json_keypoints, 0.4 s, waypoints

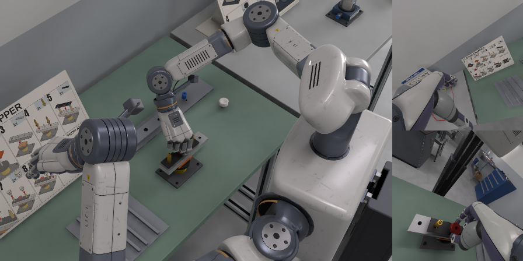R 457 -137 107, 0 -1 -100, -87 48 0, 13, tips 14 27 124, 15 66 125, 7 44 68, -9 40 61, -21 39 55. L 432 341 547, 0 0 -100, -100 0 0, 96, tips 15 12 123, 21 -106 124, 4 -106 125, -13 -107 122, -28 -104 102. Base. Camera -26 794 1435, 27 -58 -76, -87 -49 6
{"right": {"points": [457.4, -136.0, 226.6, 471.6, -144.8, 106.7, 443.0, -128.9, 106.6], "thumb": [14.2, 27.4, 124.0], "index": [15.4, 66.1, 125.3], "middle": [6.7, 44.0, 68.0], "ring": [-9.4, 40.1, 60.9], "little": [-20.8, 39.3, 55.0]}, "left": {"points": [432.0, 341.1, 667.4, 374.0, 341.1, 547.4, 490.0, 341.1, 547.4], "thumb": [15.0, 12.0, 123.1], "index": [21.1, -105.7, 124.2], "middle": [4.0, -106.2, 125.3], "ring": [-12.5, -106.9, 121.5], "little": [-28.1, -104.4, 102.2]}, "base": [0.0, 0.0, 0.000]}

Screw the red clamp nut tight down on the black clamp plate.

{"right": {"points": [458.5, -135.6, 226.8, 459.8, -146.4, 106.9, 456.3, -126.7, 106.8], "thumb": [16.8, 43.2, 119.3], "index": [17.7, 48.1, 120.3], "middle": [6.7, 44.1, 63.9], "ring": [-9.7, 40.5, 57.3], "little": [-20.9, 40.3, 52.7]}, "left": {"points": [432.2, 341.3, 667.7, 374.2, 341.3, 547.7, 490.2, 341.3, 547.7]}, "base": [0.0, -0.1, 0.000]}
